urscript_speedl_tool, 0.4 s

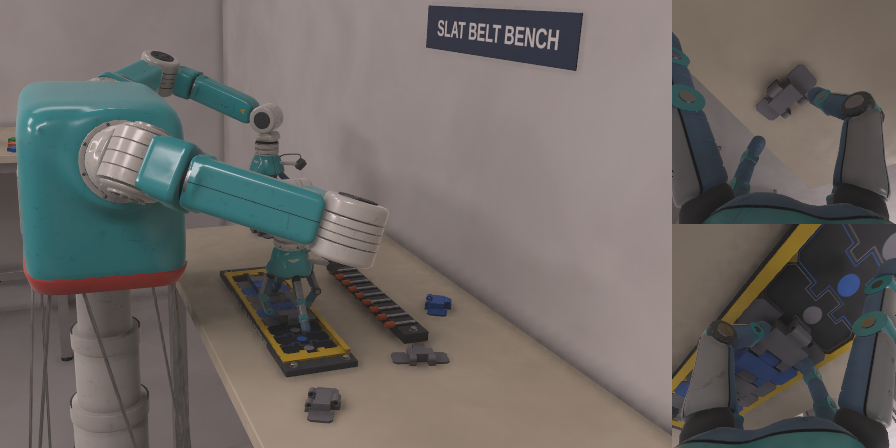R -68 554 1289, 0 100 0, -93 0 -36, 37, tips 0 -25 122, 92 0 112, 0 26 122, -94 0 111. L -159 505 1859, 0 100 0, 55 0 -84, 62, tips 0 38 123, 96 0 108, 0 -37 123, -97 0 108. Base. Camera 586, 1 29 96, 100 -3 0

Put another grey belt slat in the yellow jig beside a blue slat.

speedl(in_tool([-0.007, 0.000, 0.007, 0.00, 0.00, 0.00]), a=5) # right
rq_move(209) # right
set_thumb([0.000, 0.000, 0.000]) # right
set_index([0.000, 0.000, 0.000]) # right
set_middle([0.000, 0.000, 0.000]) # right
set_ring([0.000, 0.000, 0.000]) # right
speedl(in_tool([0.000, 0.000, 0.000, 0.00, 0.00, 0.00]), a=5) # left
rq_move(130) # left
set_thumb([0.000, 0.000, 0.000]) # left
set_index([0.000, 0.000, 0.000]) # left
set_middle([0.000, 0.000, 0.000]) # left
set_ring([0.000, 0.000, 0.000]) # left
set_base([0.000, 0.000, 0.000])
